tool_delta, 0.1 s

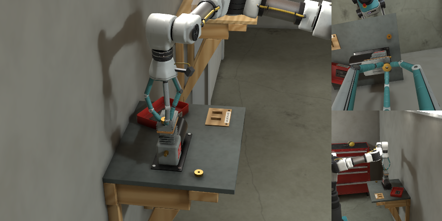R -33 854 1429, 0 100 0, -77 0 -64, 21, tips 0 -16 199, 15 9 199, -15 9 199. Base. Camera 1832, -2 50 87, 100 4 0

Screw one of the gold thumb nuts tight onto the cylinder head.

R501500500499501584485t500505498i491497497m507493497
